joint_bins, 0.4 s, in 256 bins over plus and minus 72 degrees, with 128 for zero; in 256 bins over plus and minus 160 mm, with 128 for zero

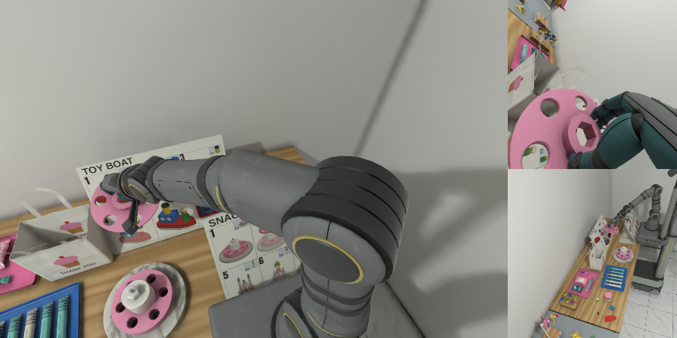R joints -11 1 28 119 0 6 -12, 424 308 305, 30 9 -95, 63 73 26, 44, tips 12 11 104, 18 69 105, 3 66 105. Torso joints 565. Base. Camera 13 134 776, 63 -22 -75, -33 -94 0

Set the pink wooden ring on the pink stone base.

119 144 130 128 125 130 127 92 128 128 128 128 128 128 128 128 128 128 128 128 128
